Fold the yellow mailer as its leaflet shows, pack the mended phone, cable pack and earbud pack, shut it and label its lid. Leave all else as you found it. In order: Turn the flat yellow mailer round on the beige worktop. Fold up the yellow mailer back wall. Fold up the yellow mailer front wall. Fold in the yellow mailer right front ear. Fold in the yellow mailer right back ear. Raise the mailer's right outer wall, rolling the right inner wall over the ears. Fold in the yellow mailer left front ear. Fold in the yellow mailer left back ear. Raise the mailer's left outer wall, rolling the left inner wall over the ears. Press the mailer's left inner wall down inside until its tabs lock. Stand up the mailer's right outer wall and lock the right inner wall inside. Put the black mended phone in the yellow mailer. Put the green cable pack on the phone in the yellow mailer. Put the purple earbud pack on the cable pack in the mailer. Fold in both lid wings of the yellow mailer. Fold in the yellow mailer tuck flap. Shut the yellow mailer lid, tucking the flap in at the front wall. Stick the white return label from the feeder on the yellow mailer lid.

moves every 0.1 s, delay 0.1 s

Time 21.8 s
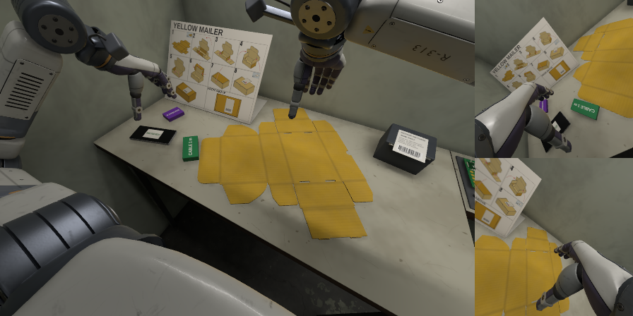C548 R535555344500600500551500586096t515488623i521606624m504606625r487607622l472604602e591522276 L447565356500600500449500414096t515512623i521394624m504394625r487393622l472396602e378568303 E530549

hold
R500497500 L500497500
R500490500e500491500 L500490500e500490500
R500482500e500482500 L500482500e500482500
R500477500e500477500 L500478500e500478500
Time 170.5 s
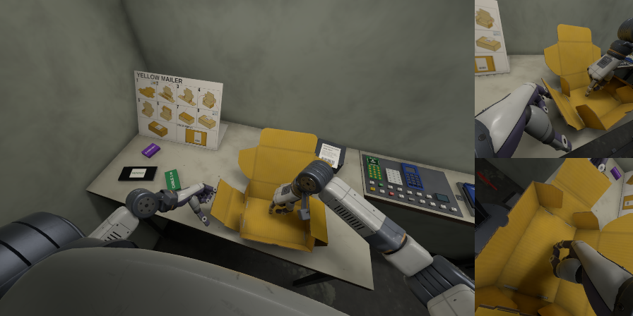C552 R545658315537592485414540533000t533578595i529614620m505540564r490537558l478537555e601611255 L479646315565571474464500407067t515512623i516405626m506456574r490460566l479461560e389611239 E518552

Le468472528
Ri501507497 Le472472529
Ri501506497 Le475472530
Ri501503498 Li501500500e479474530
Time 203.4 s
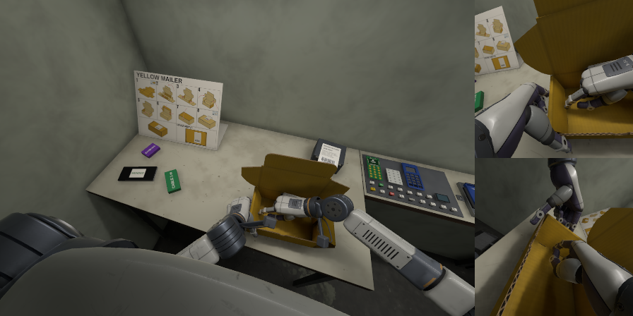C552 R535665312480598507409479535000t533578595i529608622m505540564r490537558l478537555e613608238 L512654309537593504509501400072t515512623i515395624m506456574r490460566l479461560e425632243 E518552

Ri500503499
Ri500504499
hold
Ri501505498
L499500499500501500500i502499500
L495501496500502500500
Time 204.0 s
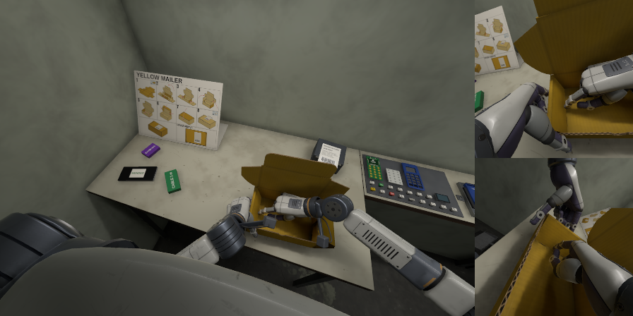C552 R535665312481598507409479535000t533578595i528608622m505540564r490537558l478537555e613608238 L511654309537593504509500400073t515512623i515394623m506456574r490460566l479461560e425632243 E518552

Ri501505498 L492501494500506500500i502500500
L490502497499511499500
L490503503498516498500i501502501
L490505508498518497500i501503501
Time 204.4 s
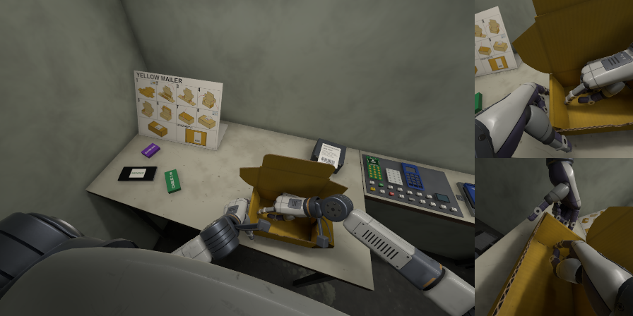C552 R535665312481598507409479535000t533578595i529611621m505540564r490537558l478537555e613608238 L508654308538592499498500400073t515512623i516392623m506456574r490460566l479461560e415629247 E518552

L492507511498517496500i500503501
Ri500501500 L495509514499513495500
L499510517499509495500
L503510519500504496500
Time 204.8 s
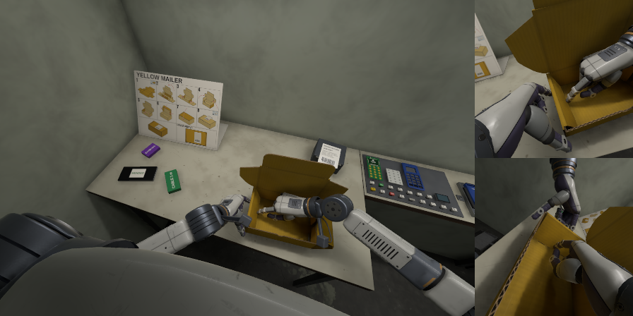C552 R535665312481598507409479535000t533578595i529612621m505540564r490537558l478537555e613608238 L506657312542590489477498403072t515512623i516395624m506456574r490460566l479461560e405624258 E518552

L505508519501500497500
R498502501500501500500 L507506513
R496502502500502500500 L507504506i500499500
R493502502 L505502501500500499500
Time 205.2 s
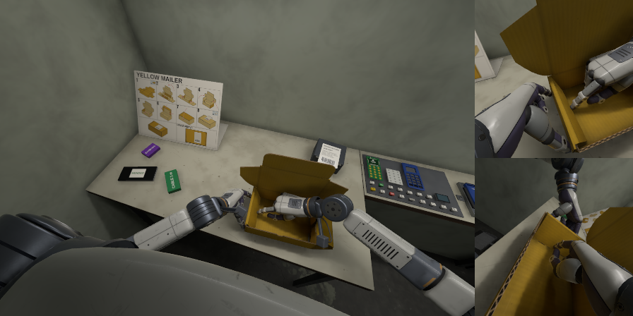C552 R534665313480598508409479536000t533578595i529611621m505540564r490537558l478537555e613608238 L508660318545589488475500403073t513514622i515396624m506456574r490460566l479461560e406625261 E518552

R491503502i500502499 L504503499
R491504502 L504503500t504497501
R490504503i500505498 L503503500t505497502i503498500
R487504504499501499500 L499503502t506496502
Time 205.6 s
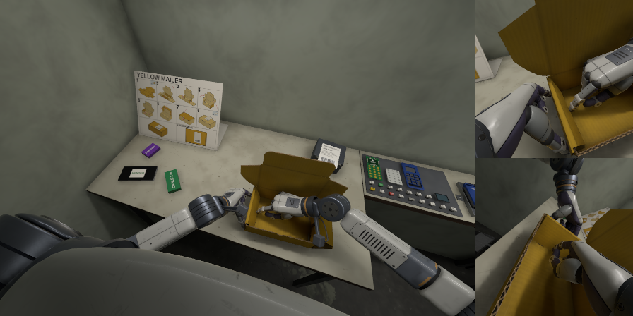C552 R532665314480598508410478537000t533578595i528603624m505540564r490537558l478537555e612609239 L508660319545588489475500403074t511515622i513396624m506456574r490460566l479461560e407625262 E518552

R484504505 L494503504500501500500t507495502i504497499
R480504506499502499500i501513496 L489503506500502500500t507495502i504497499
R478503507i502515496 L486502507t508494502
R477502508500502498500i502516495 L485502508499502500500
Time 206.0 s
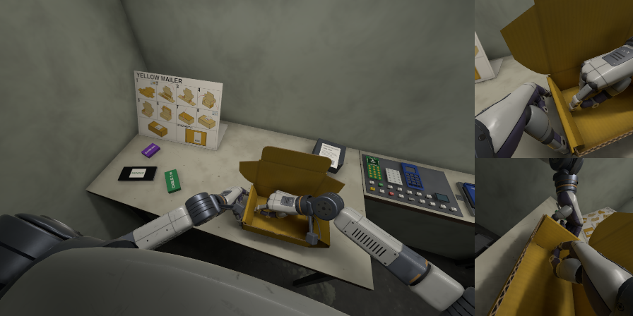C552 R527665316479598508410478539000t533578595i526596625m505540564r490537558l478537555e608611242 L504660321545589488474500404073t513514622i515396624m506456574r490460566l479461560e402622264 E518552

R478502507500502498500i503518494 L485502508499502500500t507494502e483487511
R478503507500502499500i503520494 L485502508500502500500t507494501i503496499
R478503507500502499500i504523493 L485502507500502499500t508494501
R477502507499502499500i504524492 L486502507500502499500t508495501
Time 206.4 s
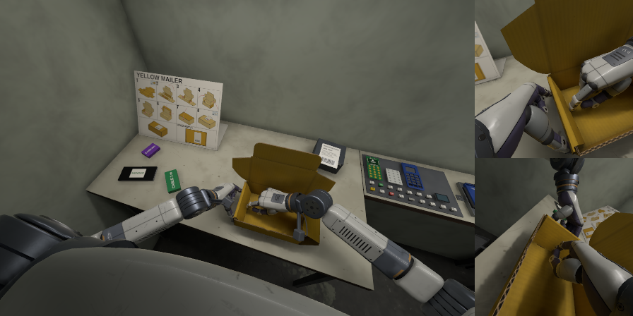C552 R520665319480598509411478541000t533578595i526598624m505540564r490537558l478537555e603614246 L497661325544589487471500404073t514513622i515394624m506456574r490460566l479461560e394616268 E518552

R478501506499502500500i505524491 L487502507500502499500
R481501505i505524489 L491501506
R485500504500501500500i505522489 L495501503500501500500t506499500i502500500
R489500502i505520489 Li502501500
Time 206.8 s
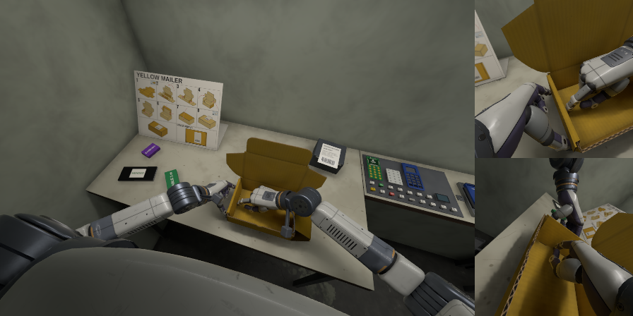C552 R514666321481598509412479544000t533578595i528611621m505540564r490537558l478537555e599616248 L492661327545588485468500405071t516510623i516392623m506456574r490460566l479461560e390612270 E518552

R491499501i505517490 L503501498t505499500i501502501
R493499501i505517491 Lt506499500
Ri505517491 Lt506499500i502503501
Ri505517491 Li503503501
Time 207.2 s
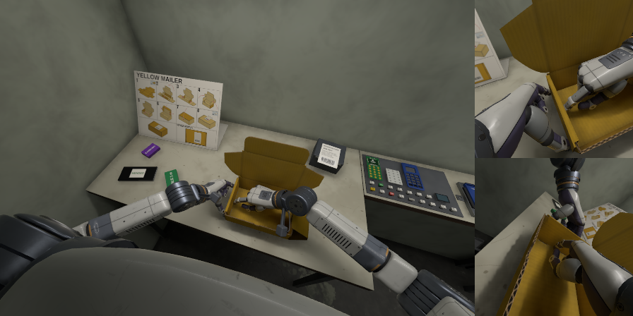C552 R512667322482598509413480544000t533578595i529611621m505540564r490537558l478537555e598617249 L491661328544589486468500405071t515510623i514392623m506456574r490460566l479461560e390612271 E518552

Ri505518490
Li504504502
Lt508498501
Ri504516490
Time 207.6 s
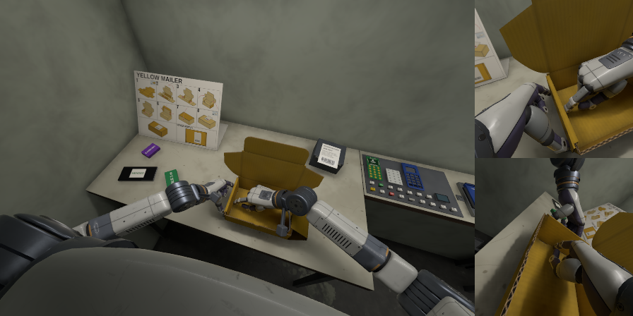C552 R512667322482598509413479544000t533578595i529611622m505540564r490537558l478537555e598617249 L491661328544589486468500405072t514511622i514393623m506456574r490460566l479461560e390612270 E518552

Li505505502
Ri503516490 Li505506502
Lt508497501i505507503
Ri503517489 Li505508503
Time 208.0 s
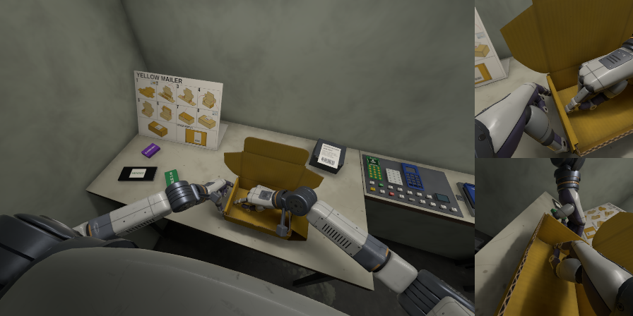C552 R512667322482598509413480544000t533578595i530611622m505540564r490537558l478537555e598617249 L491661328544589486468501405072t514512622i515394623m506456574r490460566l479461560e390612270 E518552

Ri503517489 Li505509503
Ri503517489 L505502496t507497501i505510503
Ri503517489 Li505510503
Ri502515489 Li505511503
Ri502514490 Li505512503
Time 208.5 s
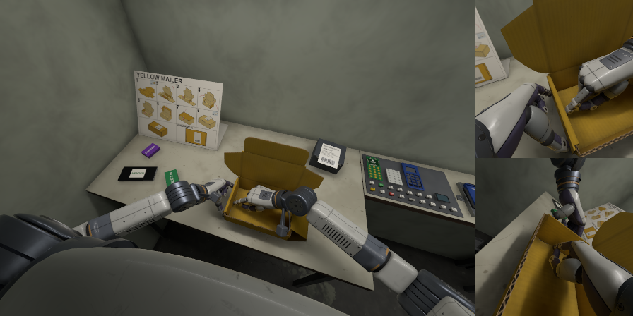C552 R512667321482598509413480544000t533578595i529611622m505540564r490537558l478537555e598617249 L491661328544589486469501405071t514512622i515395624m506456574r490460566l479461560e390612270 E518552

Ri502513490 Lt506497500i504513503
Li504511503
Ri502517490
Ri501513494 Lt506496501
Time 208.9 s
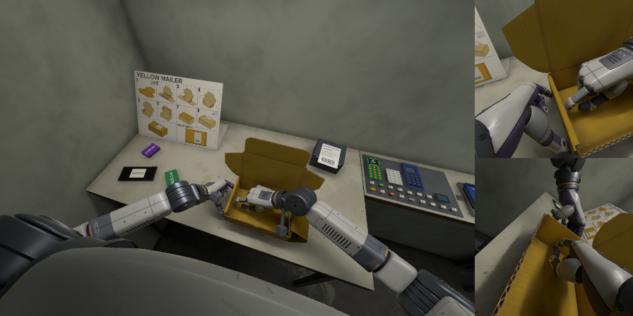C552 R512667321481598509412479544000t533578595i529610619m505540564r490537558l478537555e598617249 L491661328544589486469501405068t514511622i516400625m506456574r490460566l479461560e390612270 E518552

Lt505496501i503508502
Ri501512495
Ri501512496
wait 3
Ri502515493
Ri502515494
Li502508502
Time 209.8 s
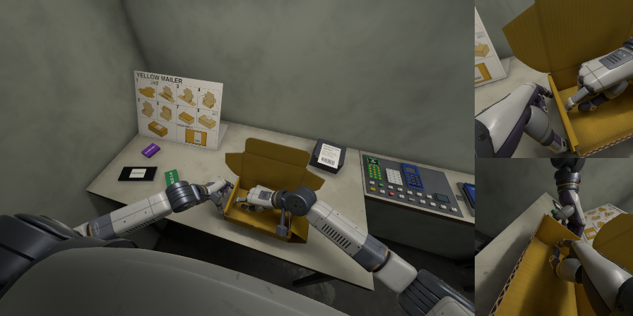C552 R512667321481598509412479544000t533578595i529609620m505540564r490537558l478537555e598617249 L491661328544589486469501405066t513510622i516401625m506456574r490460566l479461560e390612270 E518552

Ri501515494
Ri501513495
Ri501512495 Lt506498501
hold
R496500501
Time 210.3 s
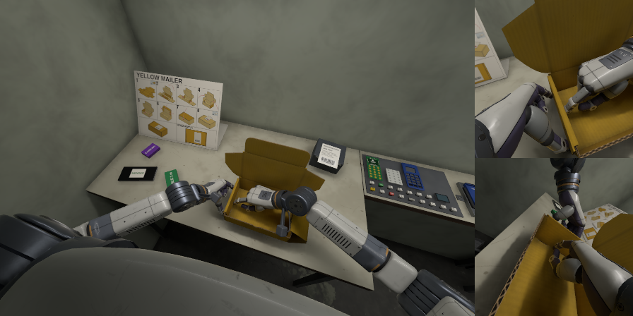C552 R512666321481598509413479544000t533578595i529609622m505540564r490537558l478537555e598617249 L491661328544589486468501405066t513509622i515402626m506456574r490460566l479461560e390612270 E518552

hold
Ri501514494 Lt506499500i503506501
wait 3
Li503507502
Ri501515493
